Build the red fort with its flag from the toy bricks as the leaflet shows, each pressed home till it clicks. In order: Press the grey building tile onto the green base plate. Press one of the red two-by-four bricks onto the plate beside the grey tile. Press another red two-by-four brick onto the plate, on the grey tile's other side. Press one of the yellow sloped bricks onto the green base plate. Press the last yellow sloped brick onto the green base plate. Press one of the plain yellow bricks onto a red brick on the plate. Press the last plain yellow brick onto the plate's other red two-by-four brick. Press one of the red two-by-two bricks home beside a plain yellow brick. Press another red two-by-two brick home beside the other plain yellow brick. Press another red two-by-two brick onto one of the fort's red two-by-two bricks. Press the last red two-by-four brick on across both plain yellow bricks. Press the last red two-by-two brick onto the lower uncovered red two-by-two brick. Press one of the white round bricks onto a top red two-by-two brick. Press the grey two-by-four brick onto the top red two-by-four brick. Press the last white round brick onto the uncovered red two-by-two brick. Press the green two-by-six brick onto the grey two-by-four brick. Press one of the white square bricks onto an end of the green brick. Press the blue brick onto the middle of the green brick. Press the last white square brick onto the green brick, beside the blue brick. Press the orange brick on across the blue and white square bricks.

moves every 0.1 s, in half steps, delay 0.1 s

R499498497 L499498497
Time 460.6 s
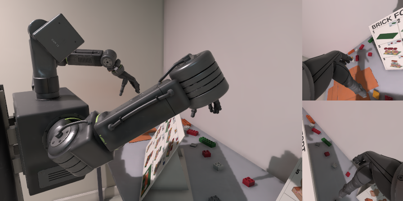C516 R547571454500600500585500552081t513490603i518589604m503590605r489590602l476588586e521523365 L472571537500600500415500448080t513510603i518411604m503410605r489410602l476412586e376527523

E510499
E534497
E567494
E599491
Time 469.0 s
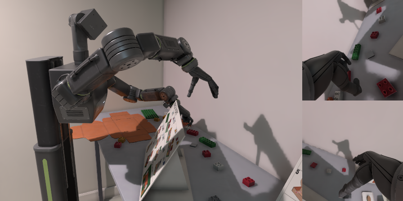C516 R549558471500600499600500496081t513490603i518589604m503590605r489590602l476588586e478511412 L546624550499600500405499530028t513489591i513433591m505463562r492466556l483467550e468592610

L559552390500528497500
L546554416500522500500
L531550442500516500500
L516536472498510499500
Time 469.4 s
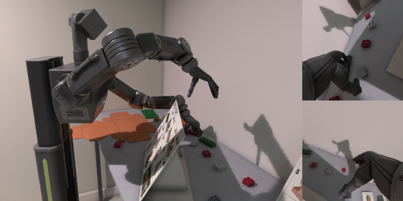C516 R549558471500600500600500496081t513490603i518589604m503590605r489590602l476588586e478511412 L555633533499600500410499543028t513489591i513433591m506463562r492466556l483467550e478598595

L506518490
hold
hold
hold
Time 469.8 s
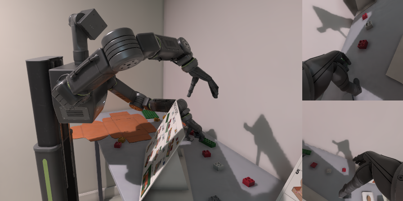C516 R549558471500600500600500496081t513490603i518589604m503590605r489590602l476588586e478511412 L556637531500600500411500546028t513489591i513433591m506463562r492466556l483467550e479599591

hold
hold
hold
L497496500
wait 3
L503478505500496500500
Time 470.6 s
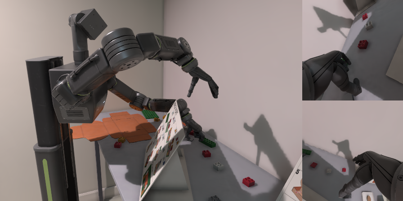C516 R549558471500600500600500496081t513490603i518589604m503590605r489590602l476588586e478511412 L556637531500600500411500546028t513489591i513433591m506463562r492466556l483467550e479599591

L509462511500488500500
L521460518500466500500
L529472525500444500500
L535486530500426500500
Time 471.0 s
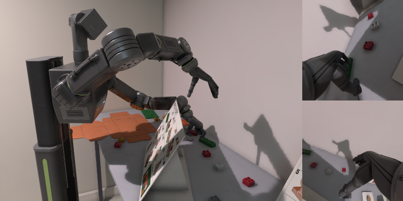C516 R549558471500600500600500496081t513490603i518589604m503590605r489590602l476588586e478511412 L559632533500600500407500537028t513489591i513433591m506463562r492466556l483467550e480598591

L535494536501418498500
L527498539501416498500e519500466
L517496538501416498500e538452501
L501496535501422498500e561386536
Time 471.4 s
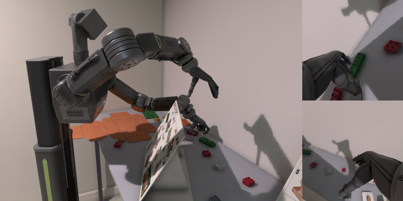C516 R549558471500600500600500496081t513490603i518589604m503590605r489590602l476588586e478511412 L564631538500600499400499493028t513489591i513433591m506463562r492466556l483467550e483599586

L486496538501426498500e575338548
L472502542502424501500e575316530
L464504545500420503500e569314499
L460506544500416503500e560336467
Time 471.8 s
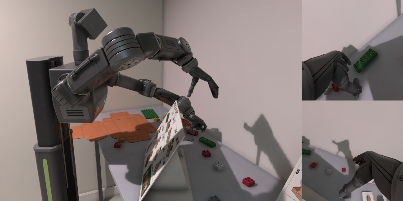C516 R549558471500600500600500496081t513490603i518589604m503590605r489590602l476588586e478510411 L562631543501600499412500453028t513489591i513433591m506463562r492466556l483467550e493578592

L461508543502416501500e547366448
L467514535502426501500e536410439
L478522523502444501500e528448440
L488524511502464501500e518480455
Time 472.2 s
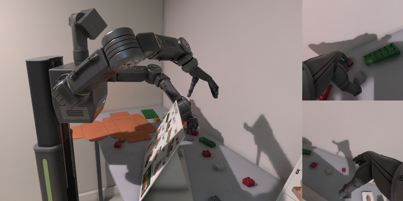C516 R549558471500600500600500496081t513490603i518589604m503590605r489590602l476588586e478510412 L557633549501600499440500420028t513489591i513433591m506463562r492466556l483467550e501555586

Le512494468
L497508500502492501500
hold
hold
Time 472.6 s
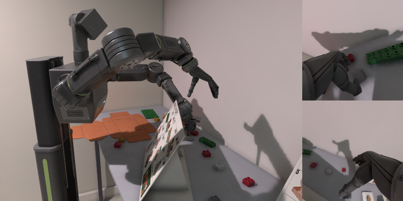C516 R549558471500600500600500496081t513490603i518589604m503590605r489590602l476588586e478511412 L556636550500600500450500414028t513489591i513433591m506463562r492466556l483467550e504552580

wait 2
L497498500
L493510502
L488530505e502508491
L486544507e503514487
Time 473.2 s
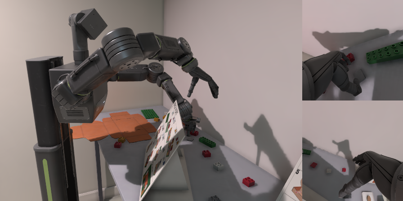C516 R549558471500600500600500496081t513490603i518589604m503590605r489590602l476588586e478510412 L555637550500600500450500413028t513489591i513433591m506463562r492466556l483467550e504552580

L490546505498500499500e506516481
L495540503
L497528500
L497518500
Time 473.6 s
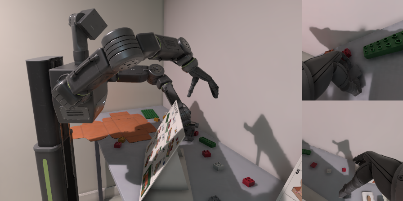C516 R549558471500600500600500496081t513490603i518589604m503590605r489590602l476588586e478511412 L554644551500600500450500413028t513489591i513433591m506463562r492466556l483467550e504555578

hold
hold
hold
L499502502
L499494502t500498500i500503501
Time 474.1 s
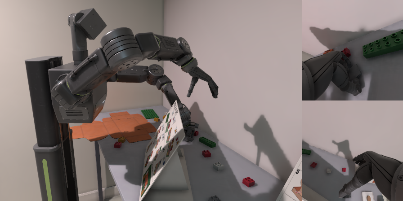C516 R548558471500600500600500496081t513490603i518589604m503590605r489590602l476588586e478511412 L554644550500600500450500413028t513488590i513432591m506463562r492466556l483467550e504555578

L499492502t501495500i501505501
hold
Li501505500
Li500505500
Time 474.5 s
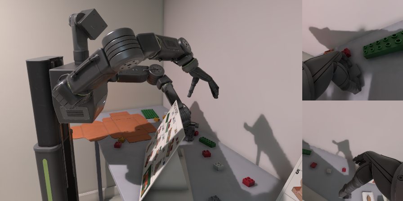C516 R549558471500600500600500496081t513490603i518589604m503590605r489590602l476588586e478511412 L554644551500600500450500413022t513485590i514436592m506463562r492466556l483467550e504555578

Lt500499500i500505500
L497498500t499504500i500505500
Li501505500
Li501505500
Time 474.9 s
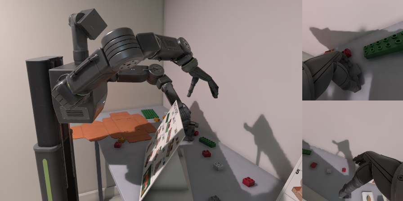C516 R549558471500600500600500496081t513490603i518589604m503590605r489590602l476588586e478510412 L554644551500600500450500413018t514484590i514442592m506463562r492466556l483467550e504555578

Li501505500
Li500505500
Li500505500
Lt500499500i500501499
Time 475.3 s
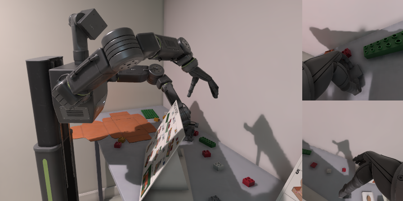C516 R549558471500600500600500496081t513490603i518589604m503590605r489590602l476588586e478510412 L554644551500600500450500413020t513488590i515447592m506463562r492466556l483467550e504555578

Lt501496499i501502498m500500499r500500499
Lt501495500i501503498m500500497r500500497l500500498
Li501505498
Lt500496499i501507497m500500497l500500498
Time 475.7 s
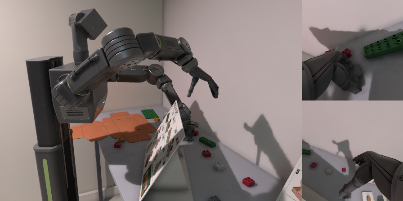C516 R549558471500600500600500496081t513490603i518589604m503590605r489590602l476588586e478510412 L554643551500600500450500413018t514486591i515446592m506463561r492466554l482467549e504554578

Lt499496498m500500497r500500498l500500498
Lt499495498i501508496r500500498
hold
Li501509496m500500497r500500498l501499498
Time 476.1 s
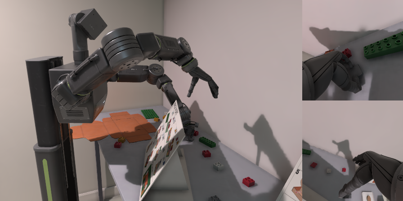C516 R549558471500600500600500496081t513490603i518589604m503590605r489590602l476588586e478511412 L554643550500600500450500413017t514484591i515445592m506463557r492467551l482467547e504554578

hold
hold
L499478502500502500500m500500498r500500498l500500498
L497450503500506500500
L498416512500522500500e489438535
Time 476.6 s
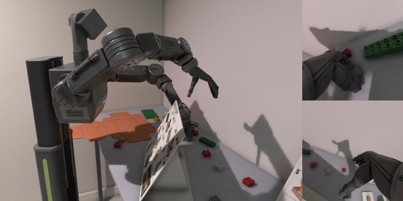C516 R549558471500600500600500496081t513490603i518589604m503590605r489590602l476588586e478511412 L554643551500600500450500414017t514484592i514445592m506463555r492467550l483466545e504554578

L495394522500540500500m500499499r500499499l500499499
L493384539500552500500
L491384553500558500500
L486384559500560500500
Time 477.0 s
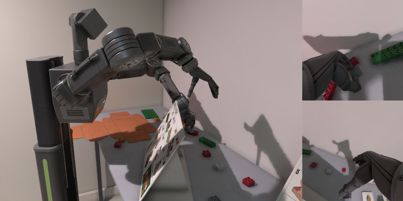C516 R549558471500600500600500496081t513490603i518589604m503590605r489590602l476588586e478510411 L554628553500600500435500424018t514484592i514445592m506463553r492466548l482466543e501543587

L479384556500562500500t498496497r499499499l500499500
L472380539500562500500e411458598
L463378521502562501500e412466585
L456378502502562501500e418476572
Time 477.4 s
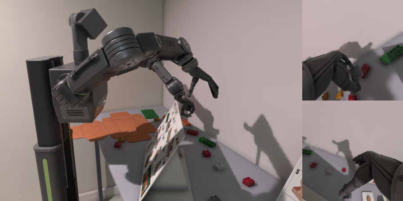C516 R549558471500600500600500496081t513490603i518589604m503590605r489590602l476588586e478510411 L551609562500600499413500450018t513484592i514445593m506462553r491465547l482465543e487532605

L452378488500560500500e424488561
L452382480500560500500e433494551
L454388479500556500500
L460406482500544500500
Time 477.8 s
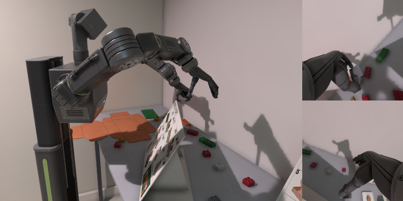C516 R549558471500600500600500496081t513490603i518589604m503590605r489590602l476588586e478511412 L544589562500600500402500482018t513484592i514445593m506462553r491465547l482465543e474529616

L469428484500530500500
L481454489
L490478494502508501500
hold
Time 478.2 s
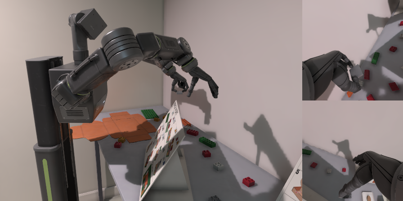C516 R549558471500600500600500496081t513490603i518589604m503590605r489590602l476588586e478511412 L539576559501600500400501503018t513484592i514445593m506462553r491465547l482465543e468528620

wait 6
L497498497
hold
hold
R498494499 L498494499
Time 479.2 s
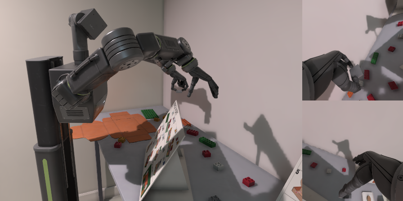C516 R549558471500600500600500496081t513490603i518589604m503590605r489590602l476588586e478510412 L539575559500600500400500504018t513484592i514445593m506462553r491465547l482465543e468528620

R498482499e503484503 L498482499e501480498
R497464500e502466501 L498464499e501462498
R496446499e502452501 L497446497e501448498
R496438499e502446501 L496438499e501444498
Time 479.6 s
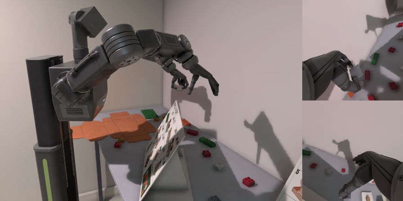C516 R549555471500600500600500496081t513490603i518589604m503590605r489590602l476588586e478508412 L539572559500600500400500504018t513484592i514445593m506462553r491465547l482465543e468526620

R497436497e502444501 L496436499e501442498
R498440499e503444503 L498440499e501442498
R498452499e504448501 L498452499e503446500
R498470499e504464501 L498470499e503462500
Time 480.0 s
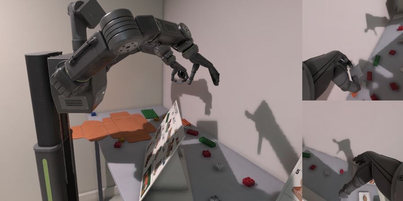C516 R549544471500600500600500496081t513490603i518589604m503590605r489590602l476588586e478499412 L539562559500600500400500504018t513484592i514445593m506462553r491465547l482465543e468516620

hold
hold
hold
hold
hold
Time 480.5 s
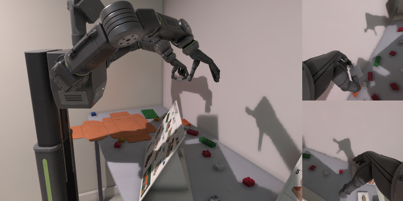C516 R549542471500600500600500496081t513490603i518589604m503590605r489590602l476588586e478495412 L539559559500600500400500504018t513484592i514445593m506462553r491465547l482465543e468512620

L498496496500502500500
L501496490500504500500
L504498483500508500500e515508495
L508498475500512500500e522516493
L512498468500518500500e529526491
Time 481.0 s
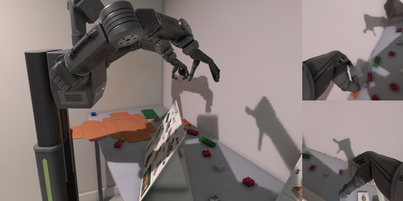C516 R549542471500600500600500496081t513490603i518589604m503590605r489590602l476588586e478494412 L539559558500600500400500507018t513484592i514445593m506462553r491465547l482465543e469512619

L515498460500520500500e534530487
L516498453498524499500e538534483
L519498447498528499500e544544480
L521498444498530499500e548550475
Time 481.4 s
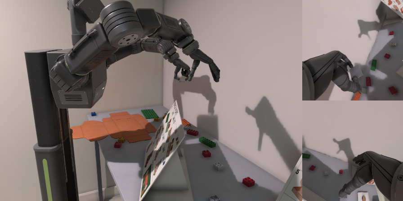C516 R549542471500600500600500496081t513490603i518589604m503590605r489590602l476588586e478494412 L542559551500600500402500519018t513484592i514445593m506462553r491465547l482465543e474516618

L524498444500532500500e550560472
L526500448500530500500e553572466
Re502500501 L531504455498530499500e550588463
Re502498501 L534508469498526499500t498496497r500499499e545600462
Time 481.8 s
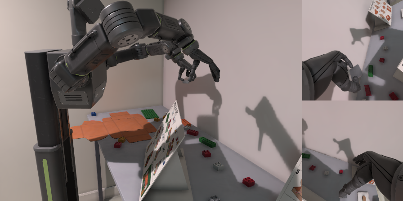C516 R549542471500600500600500496081t513490603i518589604m503590605r489590602l476588586e478495412 L546559542500600501407499536018t513484592i514445593m506462553r491465547l482465543e482525613

L539516491498520499500e534610463
L546532532498512499500e516624469
L550560583498500499500e489630485
L544586627500488500500e462630502
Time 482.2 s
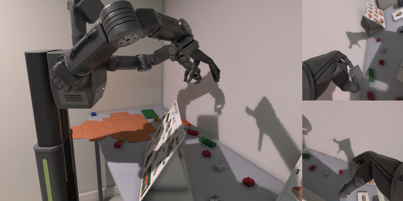C516 R549542471500600500600500496081t513490603i518589604m503590605r489590602l476588586e478494412 L554562542500600500411500546018t511484591i514445593m506462553r491464547l482465543e488542608

L528602655500480500500e439626513
R496498502 L507610667501474498500e423618516
L487616676501470498500e407608520
L467618680503466500500e394590525
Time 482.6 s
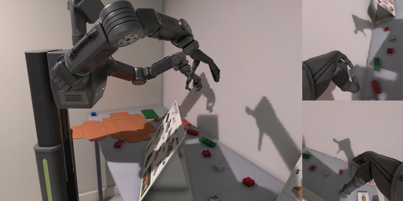C516 R549542471500600500600500496081t513490603i518589604m503590605r489590602l476588586e478494412 L559578566500600499407500537018t511484591i514445593m506462553r491464547l482465543e479563609

L449618680503466500500e386574529
L434612675503468500500e382560528
L422604668503468500500e381550522
L410596660503470500500e382544515
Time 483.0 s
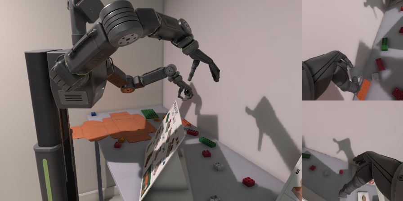C516 R549542471500600500600500496081t513490603i518589604m503590605r489590602l476588586e478494412 L551598595500600498402500519018t511484591i514445593m506462553r491464547l482465543e461576613

L400590654503470500500e384538506
L389582652503472500500e385534499
L377576650504472501500e387528493
L367568647504474501500e391522489
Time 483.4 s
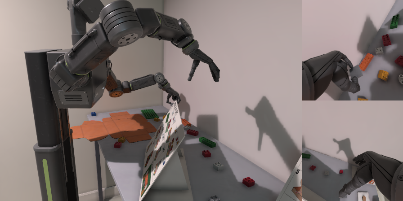C516 R549542471500600500600500496081t513490603i518589604m503590605r489590602l476588586e478494412 L535613621500600498400500503018t511484591i514445593m506462553r491464547l482465543e441583615

L362558640503474500500e398516487
L361546631503476500500e408510485
L365536618502478501500e419504486
L375524603502482501500e432500487
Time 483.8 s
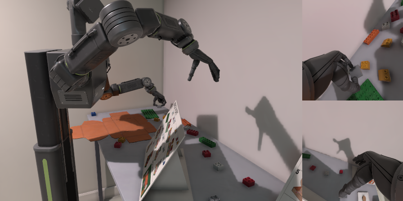C516 R549542471500600500600500496081t513490603i518589604m503590605r489590602l476588586e478494412 L513623644500600499401500489018t511484591i514445593m506462553r491464547l482465543e424587613

L388516585502484501500e442496490
L406508567503488500500
L427502551501490498500
L450500534
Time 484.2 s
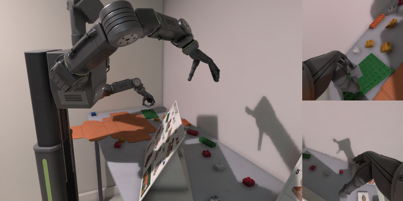C516 R549542471500600500600500496081t513490603i518589604m503590605r489590602l476588586e478494412 L494626658500600500402500481018t511484591i514445593m506462553r491464547l482465543e413586611

L472498518500496500500
L488498508
hold
hold
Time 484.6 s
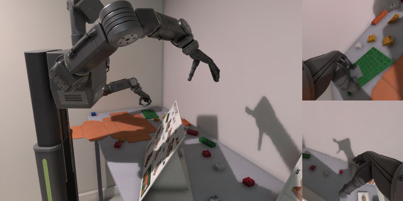C516 R549542471500600500600500496081t513490603i518589604m503590605r489590602l476588586e478494412 L490626662500600500402500478018t511484591i514445593m506462553r491464547l482465543e410586610

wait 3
L500496497
hold
Lt501496498
hold
hold
L497524497
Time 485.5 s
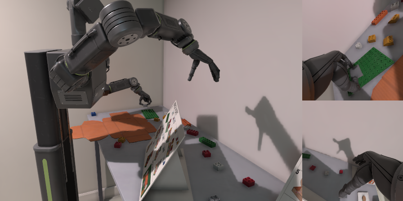C516 R549542471500600500600500496081t513490603i518589604m503590605r489590602l476588586e478494412 L490626661500600500402500478018t512484592i514445593m506462553r491464547l482465543e411586611

L497550497
L497566497
L498564499
L498544499503500500500
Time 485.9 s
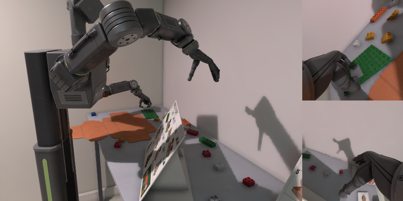C516 R549542471500600500600500496081t513490603i518589604m503590605r489590602l476588586e478494412 L490632661500600499402500478018t513484592i514445593m506462553r491464547l482465543e412587609

L497524497
hold
hold
L498498499
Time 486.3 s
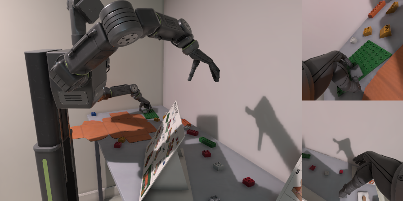C516 R549542471500600500600500496081t513490603i518589604m503590605r489590602l476588586e478494412 L490638661500600500402500478018t513484592i514445593m506462553r491464547l482465543e413589608

hold
L501500498500496500500
L503504497500490500500t499496497
L502506494500490500500
L501508496500492500500
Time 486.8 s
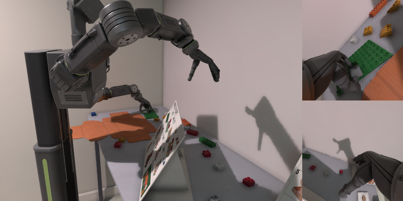C516 R549542471500600500600500496081t513490603i518589604m503590605r489590602l476588586e478494412 L490639661500600500403500476018t513484592i514445593m506462553r491464547l482465543e413589608

L501506496
L500506497
L498504499
L497504497
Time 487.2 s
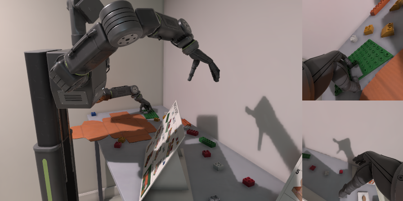C516 R549542471500600500600500496081t513490603i518589604m503590605r489590602l476588586e478494412 L491640661500600500404500473018t513484592i514445593m506462553r491464547l482465543e413590607

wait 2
L498500499
L498498499
L498494499
L498492499
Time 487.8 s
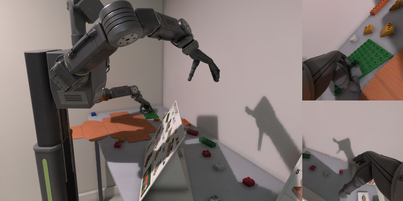C516 R549542471500600500600500496081t513490603i518589604m503590605r489590602l476588586e478494412 L490640661500600500404500473017t512484591i514445593m506462553r491464547l482465543e413590607

hold
hold
hold
L498496499
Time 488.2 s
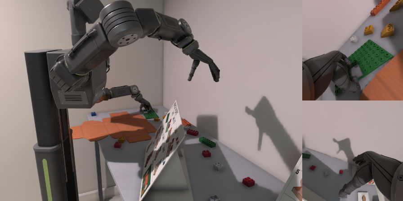C516 R549542471500600500600500496081t513490603i518589604m503590605r489590602l476588586e478494412 L491640661500600500404500473017t512484591i514445593m506462553r491464547l482465543e413590607

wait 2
L497498497
L497500495
hold
L495502496
L497504497
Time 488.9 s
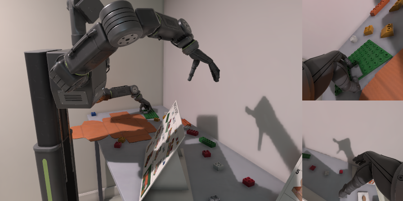C516 R549542471500600500600500496081t513490603i518589604m503590605r489590602l476588586e478494412 L490640660500600500404500473017t512484591i514445593m506462553r491464547l482465543e413590607

hold
L498504499
hold
hold
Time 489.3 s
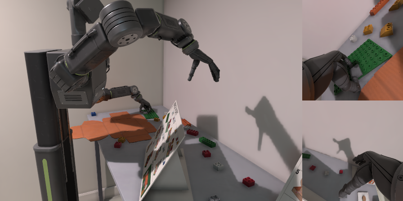C516 R549542471500600500600500496081t513490603i518589604m503590605r489590602l476588586e478494412 L490641660500600500404500473018t512484591i514445593m506462553r491464547l482465543e413590607

hold
L498504499t499490496i503516492m500500501r500500501
L498506499t501482492i505522486
L498510499t501479490i505525483
L498514499t501480491i505524485
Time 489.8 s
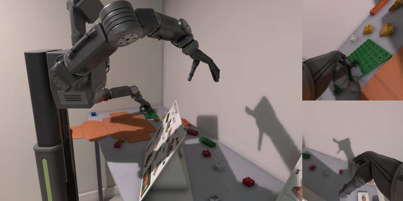C516 R549542471500600500600500496081t513490603i518589604m503590605r489590602l476588586e478494412 L490641660500600500404500473017t512483592i514445593m506462553r491464547l482465543e413590607

L498516499t503484493i504517490
L498512499t504489498i501508500
Lt505489498i501508499
L497510500t506486496i502511496m500500499
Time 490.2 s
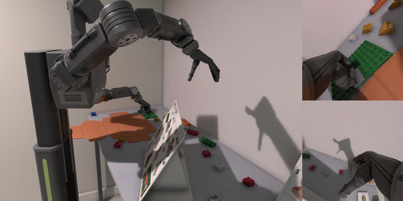C516 R549542471500600500600500496081t513490603i518589604m503590605r489590602l476588586e478494412 L490642660500600500404500473000t511470585i518463584m506462554r491464548l482465543e413591606

Lt506484494i502511493
Lt506484493i502510492r500500499
L499500502t507484493i502508493
Lt506487494i502506495
